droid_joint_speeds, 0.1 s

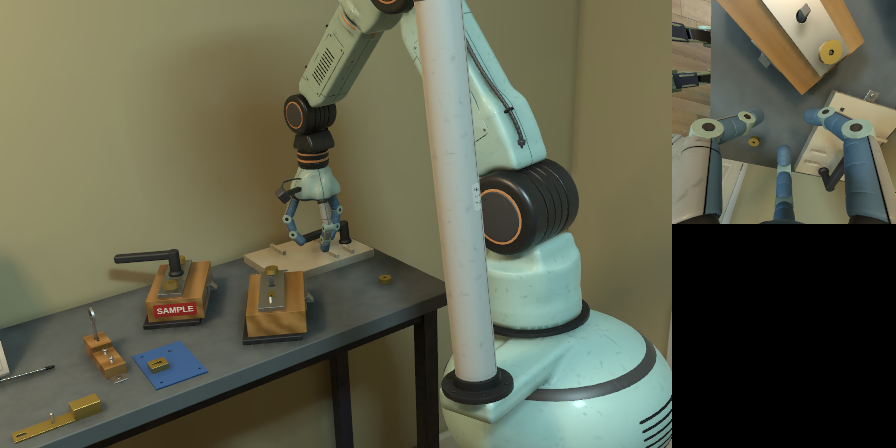R joints 4 21 111 1 41 20, 447 -28 123, 1 0 -100, 91 -42 0, 52, tips 0 -34 147, 29 17 146, -29 17 146. Torso joints 294. Base. Camera -555 888 654, 68 -65 -35, -71 -70 -6

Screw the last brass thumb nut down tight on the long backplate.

[0.46, -0.17, 0.31, 0.09, -0.15, -2.21, 0.63, 0.000, 0.000, 0.000, 0.000, 0.000, 0.000, 0.000, 0.000, 0.000, 0.000, 0.000, 0.000, 0.00]
